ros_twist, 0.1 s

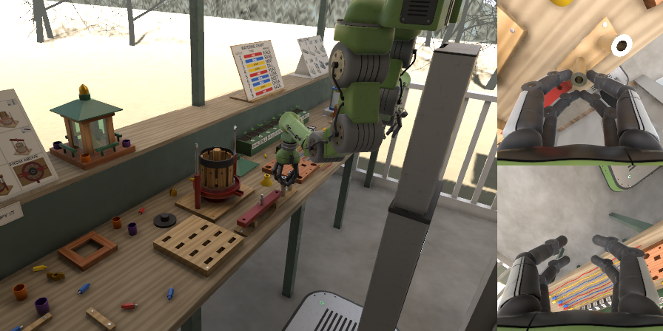R 112 -579 209, 0 0 -100, 57 82 0, 36, tips 19 -26 146, 18 26 146, -18 25 146, -18 -25 146. L 371 -77 88, 0 0 -100, -71 -71 0, 19, tips 18 16 147, 18 -19 146, -18 -6 146, -18 7 146. Base. Camera -174 1090 785, 47 -76 -44, -84 -55 5

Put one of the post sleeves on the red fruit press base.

right_twist: {linear: {x: 0.000, y: 0.000, z: 0.000}, angular: {x: 0.00, y: 0.00, z: 0.00}}
right_gripper: {position: 0.037}
right_thumb: {thumb_x: 0.000, thumb_y: 0.000, thumb_z: 0.000}
right_index: {index_x: 0.000, index_y: 0.000, index_z: 0.000}
right_middle: {middle_x: 0.000, middle_y: 0.000, middle_z: 0.000}
right_ring: {ring_x: 0.000, ring_y: 0.000, ring_z: 0.000}
left_twist: {linear: {x: 0.000, y: 0.000, z: 0.000}, angular: {x: 0.00, y: 0.00, z: 0.00}}
left_gripper: {position: 0.001}
left_thumb: {thumb_x: 0.000, thumb_y: -0.034, thumb_z: -0.019}
left_index: {index_x: 0.000, index_y: 0.050, index_z: -0.032}
left_middle: {middle_x: 0.000, middle_y: 0.051, middle_z: -0.035}
left_ring: {ring_x: 0.000, ring_y: -0.051, ring_z: -0.035}
cmd_vel: {linear: {x: 0.000, y: 0.000}, angular: {z: 0.00}}
